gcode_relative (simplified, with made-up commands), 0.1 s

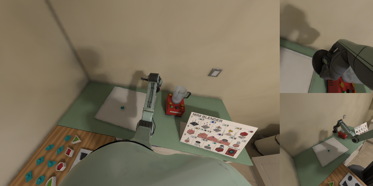R 577 -460 234, 1 1 -100, 52 -86 0, 22, tips 22 28 129, 23 83 130, 8 54 76, -13 52 67. Base. Head -29 49. Camera 98 -37 893, 57 -31 -76, -48 -88 0

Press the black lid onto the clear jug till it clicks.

G91 G1 X-13.8 Y-14.4 Z13.0 A0.0 B0.0 C0.0 S6.2
